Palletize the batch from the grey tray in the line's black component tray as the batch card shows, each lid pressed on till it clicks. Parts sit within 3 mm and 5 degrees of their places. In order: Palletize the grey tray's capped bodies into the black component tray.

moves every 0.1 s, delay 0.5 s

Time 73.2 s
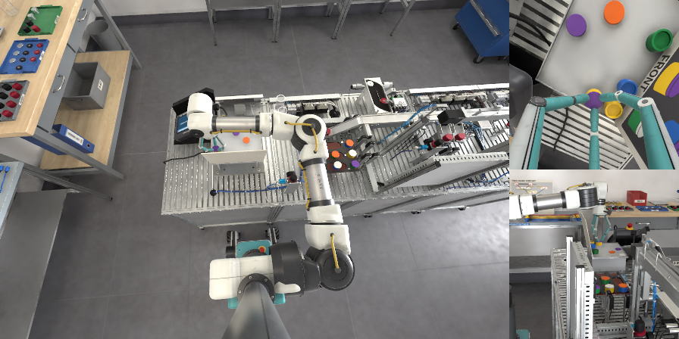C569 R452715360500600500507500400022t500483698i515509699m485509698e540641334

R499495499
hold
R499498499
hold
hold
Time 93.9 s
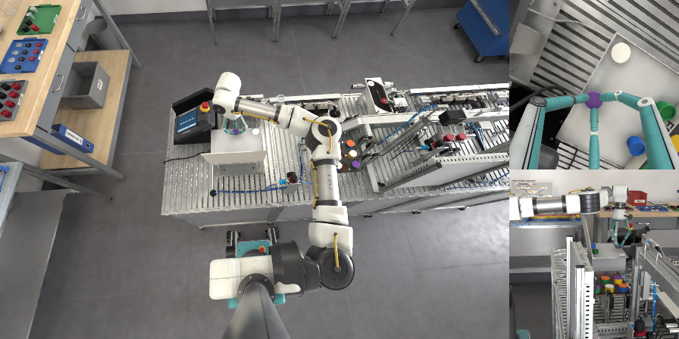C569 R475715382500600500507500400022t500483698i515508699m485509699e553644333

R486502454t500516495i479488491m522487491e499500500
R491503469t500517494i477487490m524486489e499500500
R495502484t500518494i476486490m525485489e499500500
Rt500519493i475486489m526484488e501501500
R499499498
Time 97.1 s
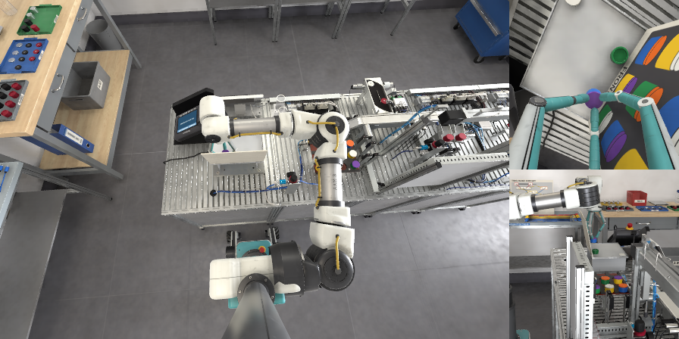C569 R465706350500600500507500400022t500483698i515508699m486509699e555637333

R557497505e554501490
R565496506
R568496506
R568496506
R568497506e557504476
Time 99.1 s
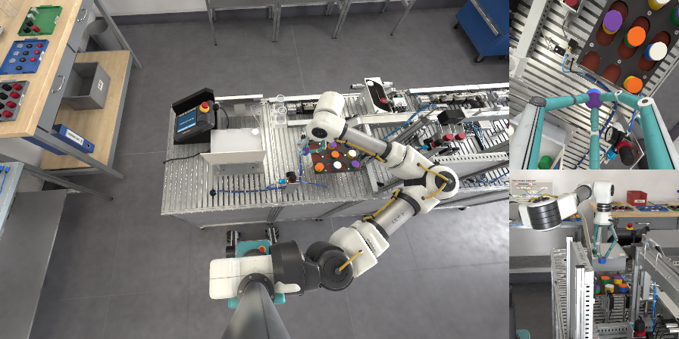C569 R559705351499600500507500400022t500483698i515508699m486509699e625644293

R500509499
R499507499
R500505499
hold
hold
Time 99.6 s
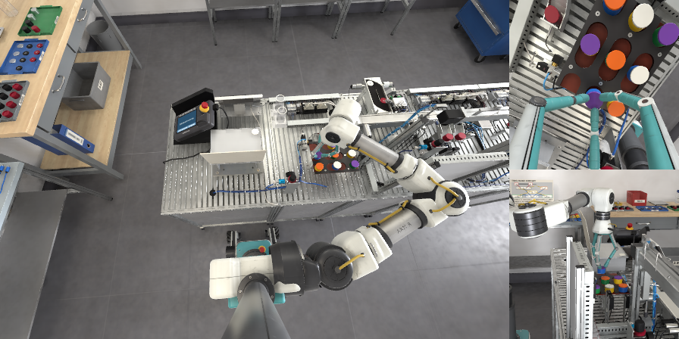C569 R571711350500600500507500400022t500483698i515508699m486509699e632648282

R499499499
hold
R499499499
Rt500521493i472484487m528482487
Rt500516495i478488491m521486491
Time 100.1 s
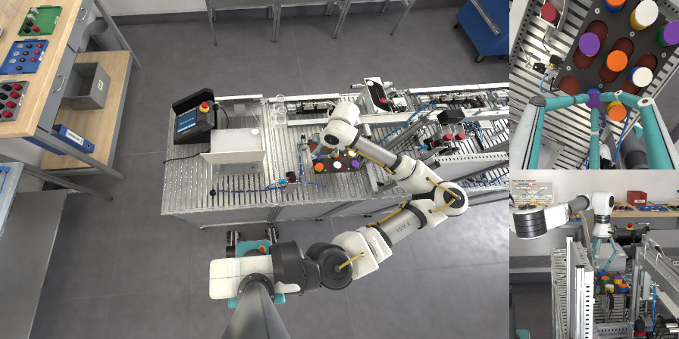C569 R571714350500600500507500400022t500483698i515508699m486509699e632649282

Rt500505499i492496497m508494497
R499498499t500497501i501501500m498500500
R498496499t500496502i502502501m497501501
R493489502i503503501m496502501
R484483506i502502501m497501501
R467484515i501500500m499500500e484491528
R452489523e474490541
R441495528e465489549
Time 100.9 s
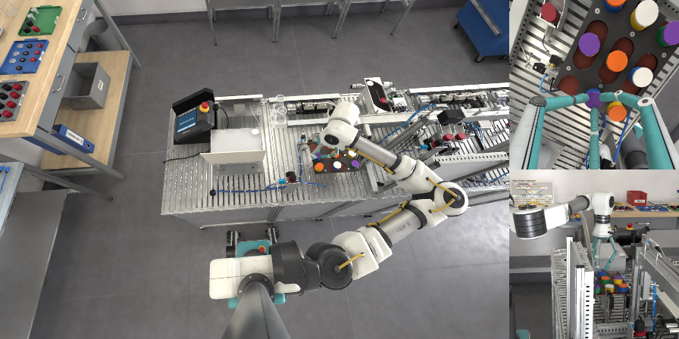C569 R571714350500600500507500400022t500483698i515508699m485509699e632649282

R436497530
R435498529
R436499530
R436499530e452496542
R436499530
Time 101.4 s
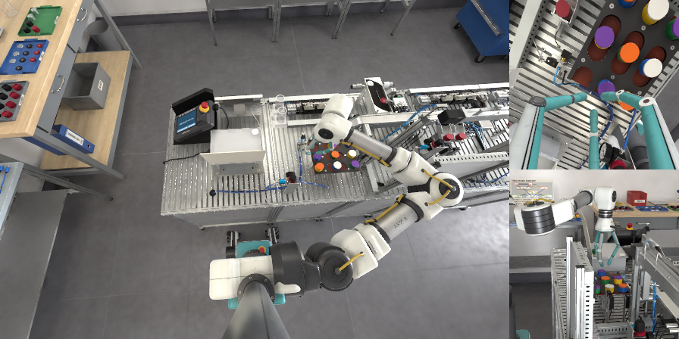C569 R562709354500600500507500400029t500479700i518510700m482510700e627645290

R436498529
R436499530
R437502529e441500530
R440505528e443503525
R452511522e454505518
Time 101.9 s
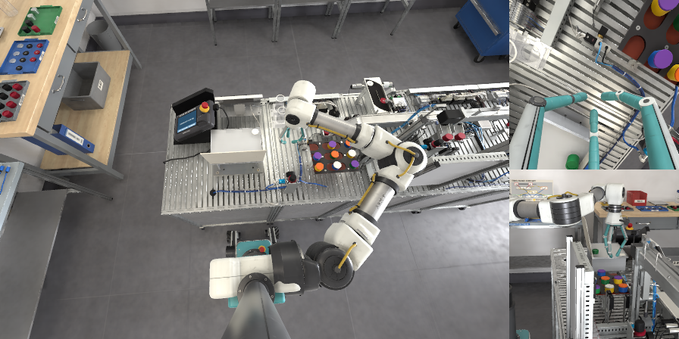C569 R534709368500600499507499400029t500479700i518510700m482510700e607643313

R467515515
R483512507
hold
R498501499
hold
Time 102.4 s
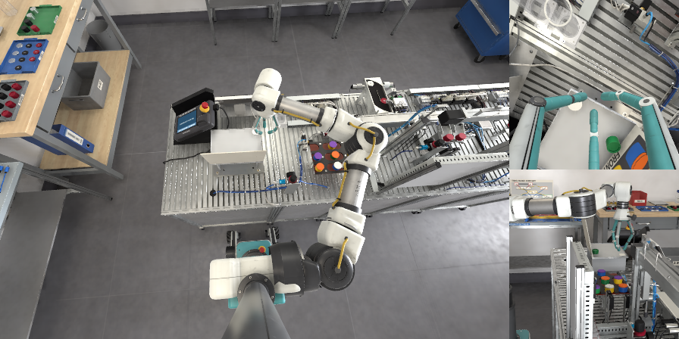C569 R507710381500600499507499400029t500479700i518510700m482510700e581642327

hold
R499505499
R499511499
R500514499
R500512499
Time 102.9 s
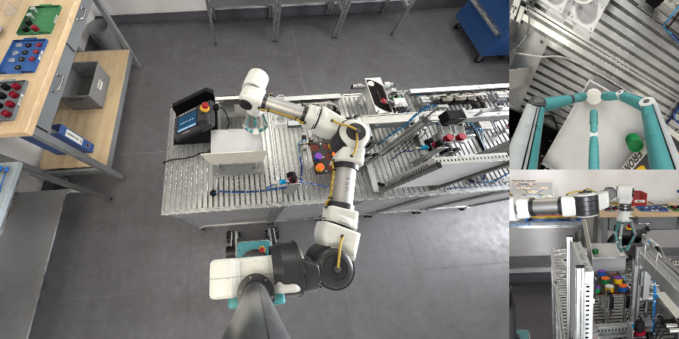C569 R499714385500600500507500400029t500479700i518510700m482510700e573644330

R499507499
hold
hold
Rt500504500i497499500m503499500
R499500499t500507498i493496498m507496498
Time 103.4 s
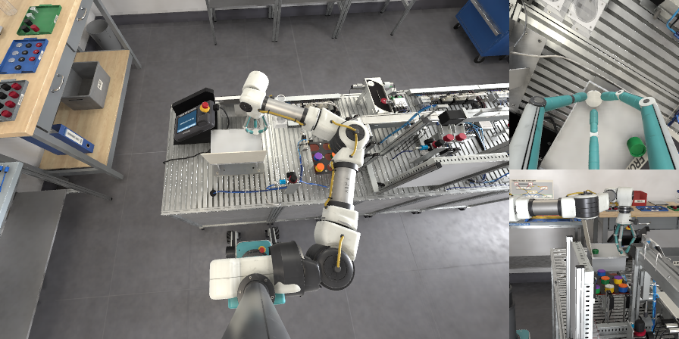C569 R499717385500600500507500400029t500479700i518510700m482510700e573646330

Rt500508497i491495497m509495497
Rt500509497i490494497m511493497
R500498499t500509497i489494496m512493496
R500491499i487493496m513492496
R499482496t500511497i486492495m514492495
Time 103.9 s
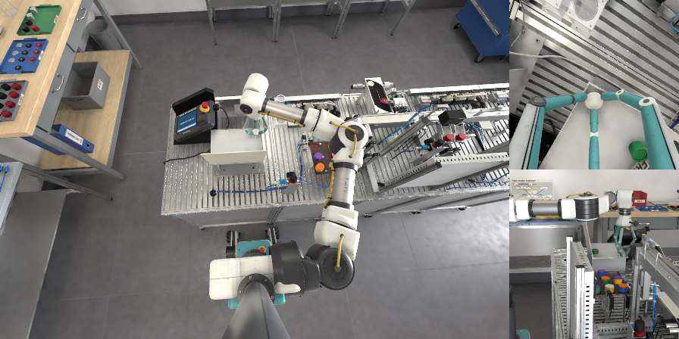C569 R499719385500600500507500400027t500480700i517510699m483510699e573647330

R495474484t500512496i485491494m516491494
R490474468t500513496i483491493m517490493e508485496
R486482453t500514496i482490493m519489493e512489495
R483491443t500515495i480489492m520488492e512491495
R482497438i481489492
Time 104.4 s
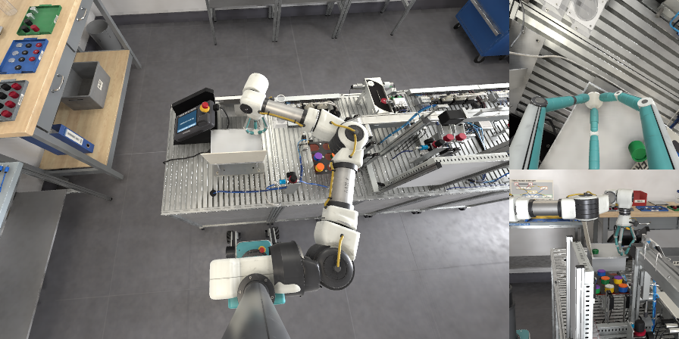C569 R499719385500600500507500400022t500484699i515508699m485509699e573647330

R481499439m519488492
R484501448t500514496i482489493m519489493
R488502461t500516495i479488492m521487492
R493502478t500518494i477487490m524486490
R497501489t500513496i483490493m518489493
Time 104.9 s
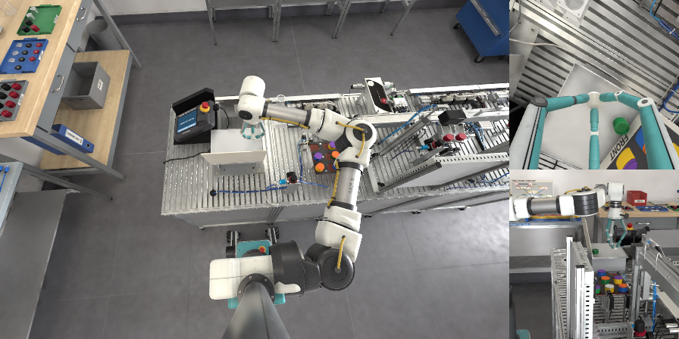C569 R495711371500600501507501400022t500484699i515509699m485509699e577641329

hold
Rt500512496m517490493
Ri484490494
hold
R499502499
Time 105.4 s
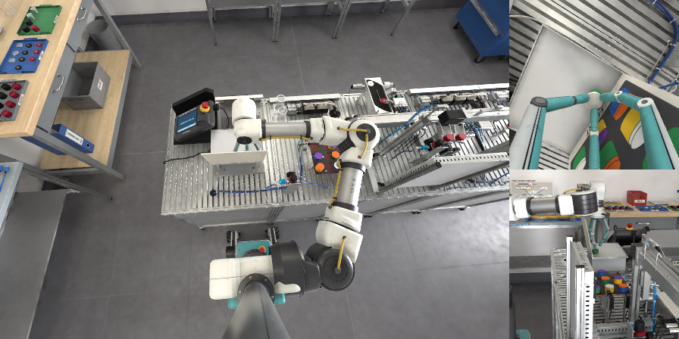C569 R489711351500600501507501400022t500484699i515509699m485509700e578641328

R499506498
R499508498
R499508498
R499508499
R499510499
R499510499
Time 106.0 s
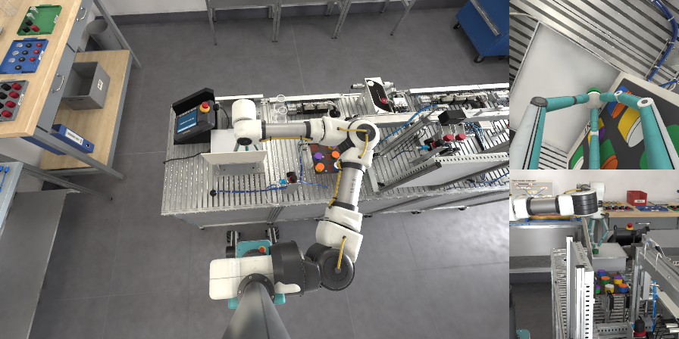C569 R489712350500600500507500400022t500484699i515509699m485509699e578641328

R499512499t500515495i480489492m520488492
Rt500519494i475486490m524485490
R499510499t500523491i470483486m530482486
R499504499t500525490i467481485m532480485e503498499
R499496499t500526490
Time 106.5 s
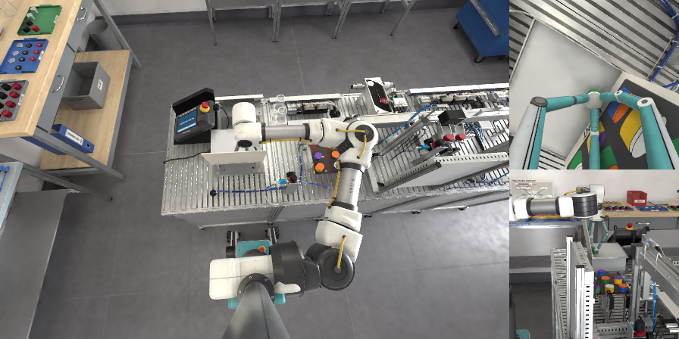C569 R489715351500600500507500400022t500484699i515509699m485510699e578643329

R499488499t500527489i465480483m534479483
R499479499
R499475501t500519493i474485489m525484489
R499477503t500517494i477486490m523485490
R499485503
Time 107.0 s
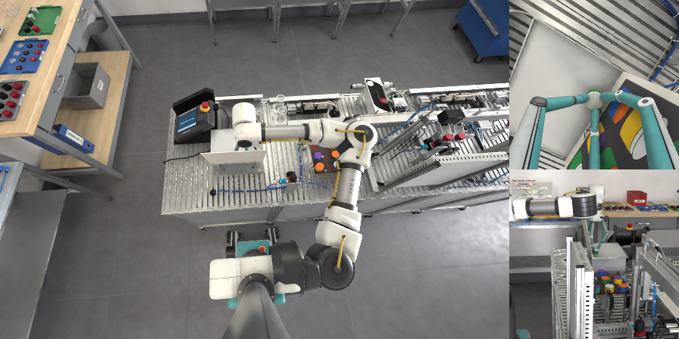C569 R489715351500600500507500400022t500484698i516509699m485510698e578644330

R499492501
hold
hold
hold
R510499500
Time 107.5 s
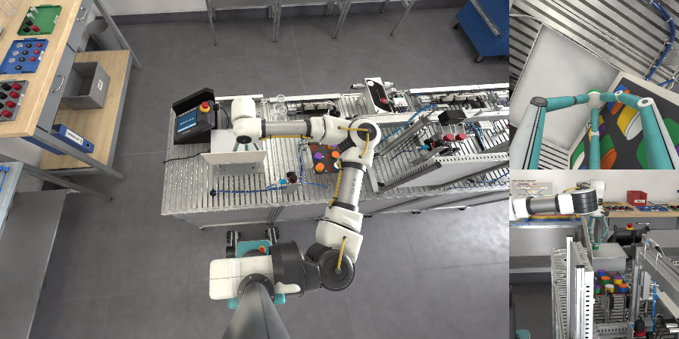C569 R489708351500600500507500400022t500484698i515509699m485510699e578639328

R524498502
R543497505
R556497507e548504479
R564497508e552503474
R567497508e551504471
R567497508e549506469
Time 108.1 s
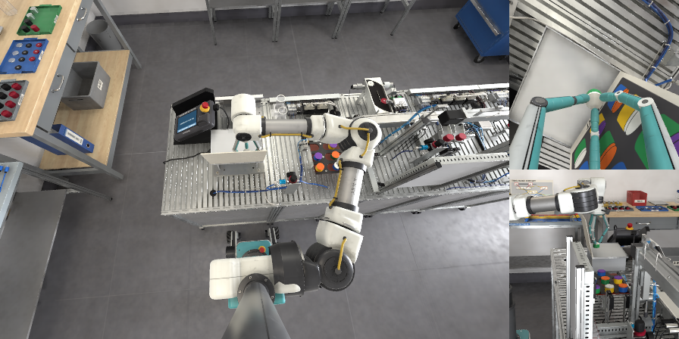C569 R490706351500600500507500400022t500484698i516509699m485510699e578638328

R567497508e545506468
R566497509e542506467
R567497508e539507466
R567497508e537508465
R567497508e533508466
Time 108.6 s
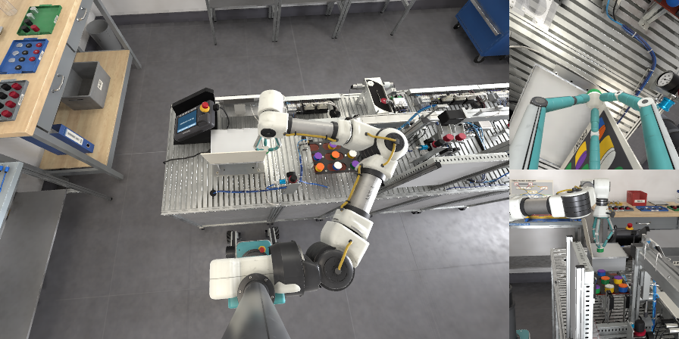C569 R513706355500600500507500400022t500484698i516509699m485510699e598640319

R566498509e529506467
R563501508
R550507506
R534514503
R517516502
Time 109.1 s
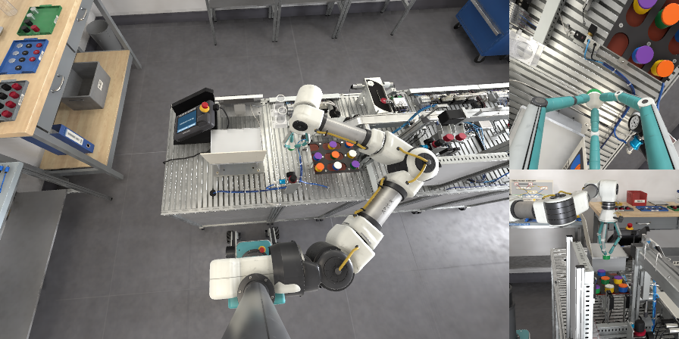C569 R543705359499600500507500400022t500484698i516509699m485510699e616642304

R506514500
R500510499
R499508499
R500506499
R500505499
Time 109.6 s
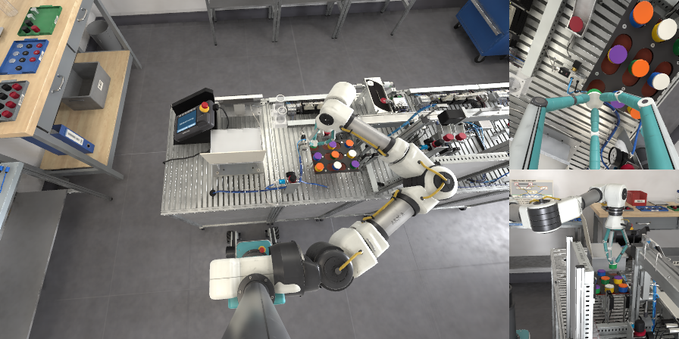C569 R568707363499600500507500400022t500484698i516509699m485510699e626645292

R500503499
hold
hold
Rm523485491
Rt500512496i483490493m517489493
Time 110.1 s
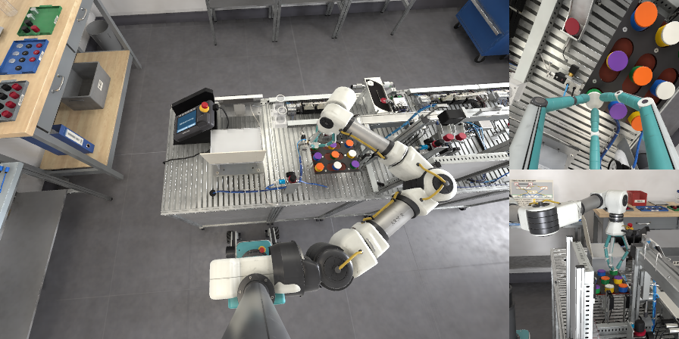C569 R570713363500600500507500400022t500484698i516509699m485510699e626647291

R499498499t500503499i494496498m506495498
Rt500496501i501501500m498500500
R499496499t500494501i504502500m496501500
R499487499t500487502i510506501m490505501
R500476498t500489501
R504462495t500494500
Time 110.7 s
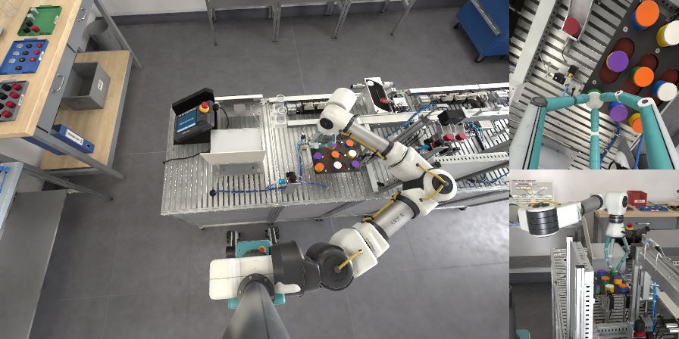C569 R570713363500600500507500400022t500484698i515509699m485510699e627648291

R510452492m498501500e504486492
R520449486e508486485
R528453482e512488479
R529464481
R524474484
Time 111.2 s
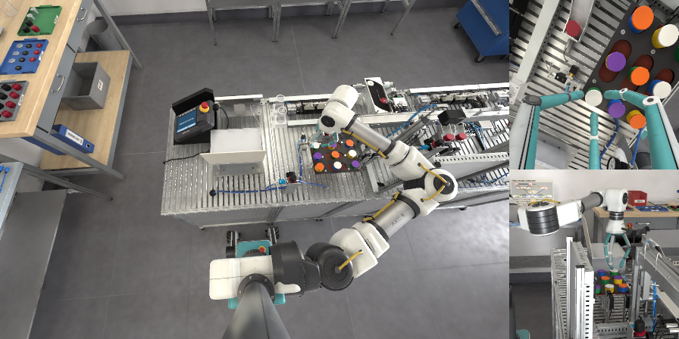C569 R570709363500600500507500400044t500471700i524514700m476514700e627647291

R514486490
hold
hold
R499498499
hold
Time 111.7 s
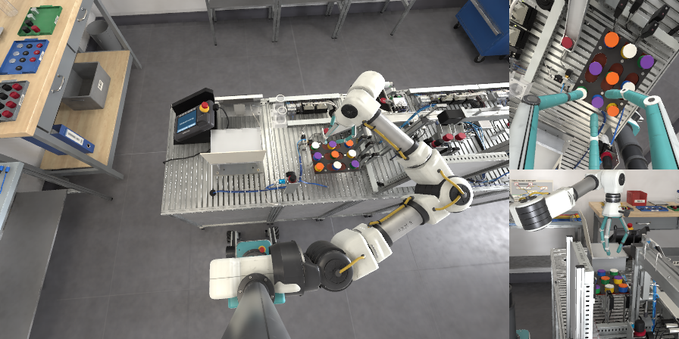C569 R580690358500600501507501400045t500471700i525514700m475514700e630642285

hold
hold
hold
hold
hold
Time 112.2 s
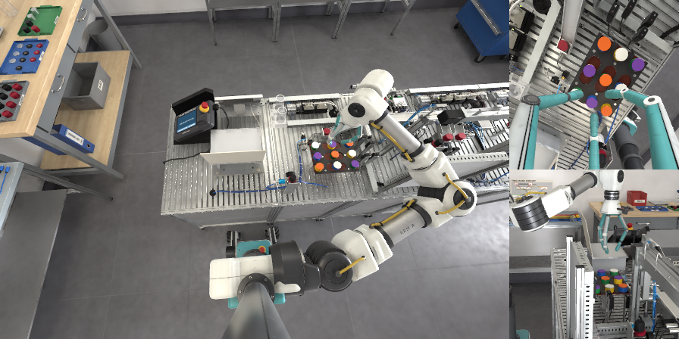C569 R583688356500600500507500400045t500471700i525514700m475514700e631642282

hold
hold
hold
hold
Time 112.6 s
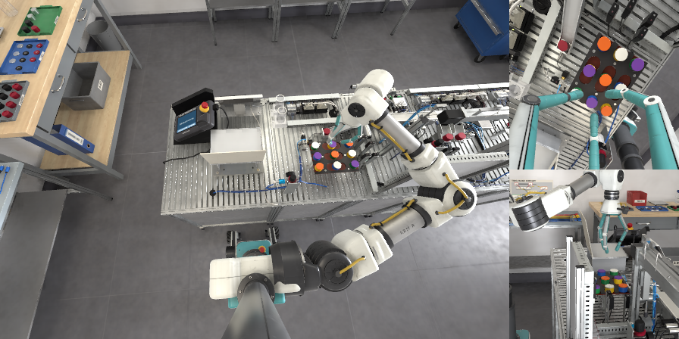C569 R583688356500600500507500400045t500471700i525514700m475514700e631642282

hold
hold
hold
hold
hold
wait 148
done
